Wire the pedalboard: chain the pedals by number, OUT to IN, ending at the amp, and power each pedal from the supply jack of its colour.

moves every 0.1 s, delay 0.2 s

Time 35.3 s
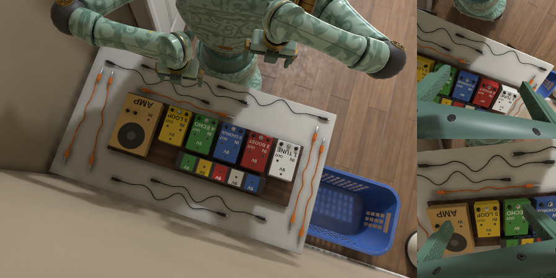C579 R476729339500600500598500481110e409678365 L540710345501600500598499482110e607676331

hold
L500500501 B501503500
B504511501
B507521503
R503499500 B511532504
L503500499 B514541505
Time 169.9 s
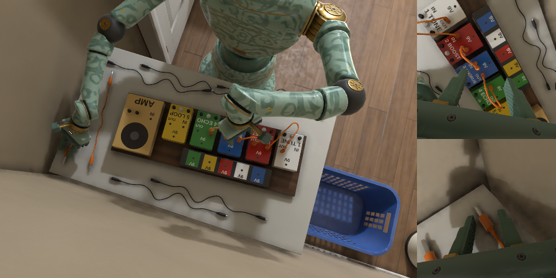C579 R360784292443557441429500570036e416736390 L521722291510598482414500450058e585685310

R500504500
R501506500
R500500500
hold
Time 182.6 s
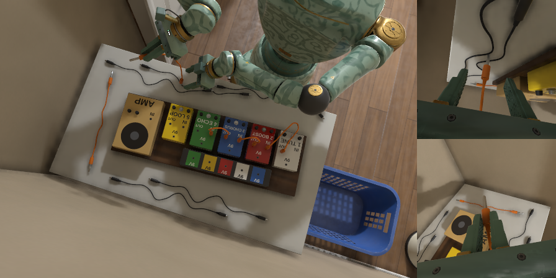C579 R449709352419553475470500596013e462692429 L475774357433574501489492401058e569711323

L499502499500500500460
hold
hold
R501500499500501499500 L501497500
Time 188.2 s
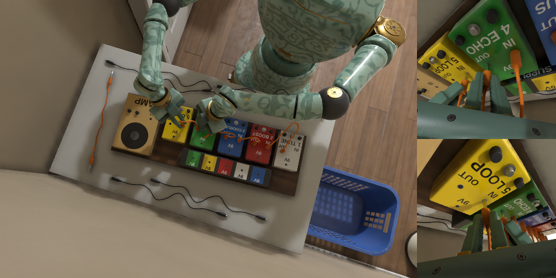C579 R473764312539582458572502570012e464724406 L488765307458589482542501409013e582701311

R500509500 L500507500501500500500
R500508500 L500507500
R500509500 L500508500
R500511500 L500509500
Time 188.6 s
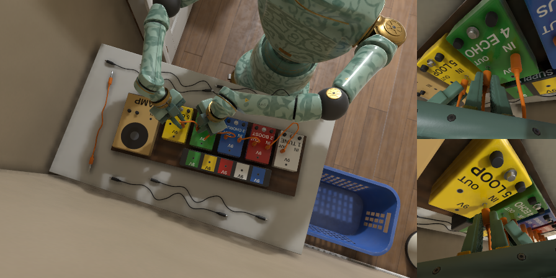C579 R473766312539582458572502570012e464725406 L488766307457589482542501409013e582702311

R500513500 L499511500
R500515500 L499511500
R500517499 L499511500
R500515500 L499510500
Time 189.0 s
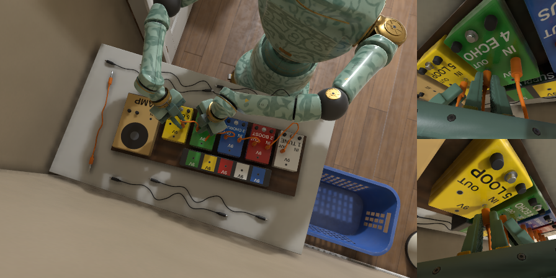C579 R473767312539581457572502570012e464726406 L488769307457588482542501409013e581703311

R500512500 L500509500
hold
hold
R500509500502500501500
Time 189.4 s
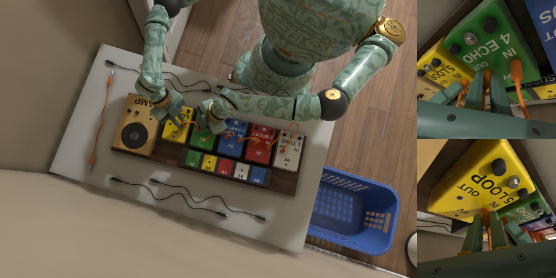C579 R473769312540581457572502570012e464727406 L488769307457588481542501409013e582704310

hold
L500508500
R500505500 L500504500
R500501501502500501516 L500500501501500499515
R500500501 L500499501
hold
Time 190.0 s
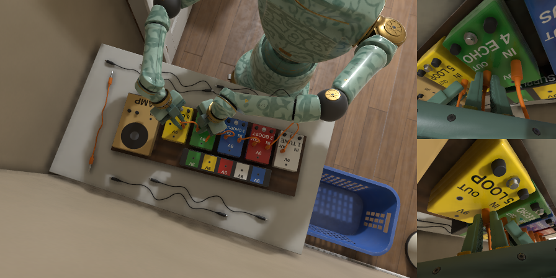C579 R473769312539582458572501570012e464727406 L489769307457588482542501409026e582703310

hold
R500495501 L502495501
R497475504501500501500 L505476502
R493453507502500502500e498471501 L509453504e511470500
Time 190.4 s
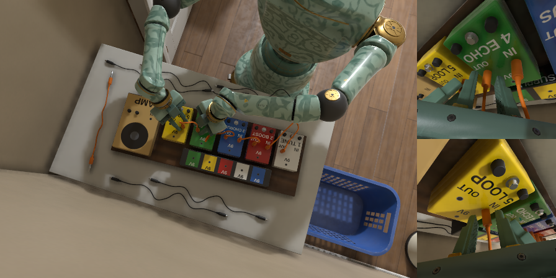C579 R472768313539582459572501570028e464726406 L489768307457589482542501409028e582703310

R494442508503500503500e500464498 L510442505e512466504
R496442506504499504500e505464494 L508441504500501500500e511470505
R494448506505498505500 L509447501500503499500
R491454507505496505530 L512453499501505498530
